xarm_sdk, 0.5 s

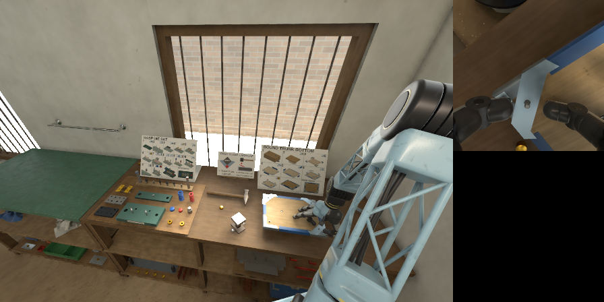R 428 -371 75, 1 2 -100, 85 52 2, 34, tips 0 -30 158, 30 112 166, 0 27 160, -30 114 166. Base. Head -12 33. Camera 27 184 871, 82 -18 -55, -21 -98 0
arm.set_servo_cartesian([427.7, -371.2, 75.1, 179.1, -0.6, 121.6])
arm.set_gripper_position(189)
arm.move_thumb(0.0, -30.0, 157.5)
arm.move_index(30.3, 112.3, 166.4)
arm.move_middle(0.0, 27.2, 159.6)
arm.move_ring(-30.3, 113.7, 165.7)
base.move(0.0, 0.0, 0.0)
head.move(-12.1, 33.5)

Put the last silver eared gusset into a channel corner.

arm.set_servo_cartesian([428.2, -370.8, 84.4, 180.3, -0.6, 121.6])
arm.set_gripper_position(198)
arm.move_thumb(0.0, -31.1, 157.7)
arm.move_index(30.3, 124.9, 156.8)
arm.move_middle(0.0, 28.1, 159.6)
arm.move_ring(-30.3, 125.0, 155.9)
